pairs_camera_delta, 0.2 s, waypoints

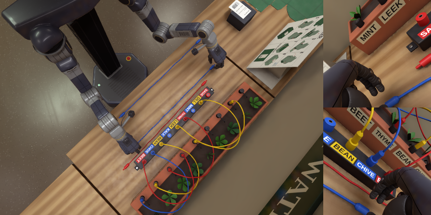R -143 194 1007, -4 30 95, 71 68 -18, 21, tips 15 29 124, 24 65 126, 6 65 125, -10 40 66, -22 40 59. L 296 -248 1105, 8 18 98, -72 -67 18, 21, tips 15 -28 124, 23 -64 126, 7 -65 125, -10 -40 66, -21 -40 59. Base. Camera 1932, 2 -20 -98

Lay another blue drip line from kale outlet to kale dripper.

R: position x=+2 y=+5 z=+22 rotation rx=+0.1 ry=-0.2 rz=-1.0 grip=+1 thumb thumb_x=+0 thumb_y=+0 thumb_z=+0 index index_x=+0 index_y=+0 index_z=+0 middle middle_x=+1 middle_y=-1 middle_z=+0 ring ring_x=+0 ring_y=+0 ring_z=+0 little little_x=+0 little_y=+0 little_z=+0 | L: position x=+1 y=+6 z=+21 rotation rx=+0.5 ry=+0.3 rz=+0.6 grip=+1 thumb thumb_x=+0 thumb_y=+0 thumb_z=+0 index index_x=+0 index_y=+0 index_z=-1 middle middle_x=+0 middle_y=+0 middle_z=+0 ring ring_x=+0 ring_y=+0 ring_z=+0 little little_x=+0 little_y=+0 little_z=+0 | base forward=+0 left=+0 turn_left=+0.0
